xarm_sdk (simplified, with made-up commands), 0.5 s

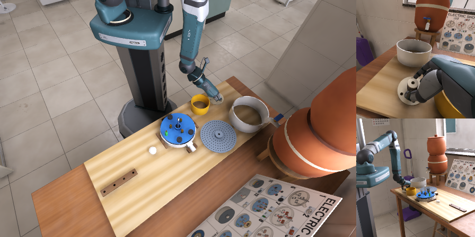R 130 498 48, -37 41 -84, 74 67 0, 26, tips 15 18 124, 15 75 126, 6 43 75. Base. Camera 732 419 748, -51 -10 -86, -23 97 2
arm.set_servo_cartesian([129.7, 498.0, 47.5, -179.8, -33.2, 131.8])
arm.set_gripper_position(233)
arm.move_thumb(15.1, 18.1, 124.4)
arm.move_index(15.1, 75.3, 125.6)
arm.move_middle(6.1, 43.5, 74.6)
base.move(0.0, 0.0, 0.0)

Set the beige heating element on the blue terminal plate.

arm.set_servo_cartesian([130.0, 498.1, 47.7, -179.9, -33.2, 131.7])
arm.set_gripper_position(132)
arm.move_thumb(15.2, 25.4, 124.5)
arm.move_index(15.2, 65.2, 125.7)
arm.move_middle(6.1, 43.7, 74.7)
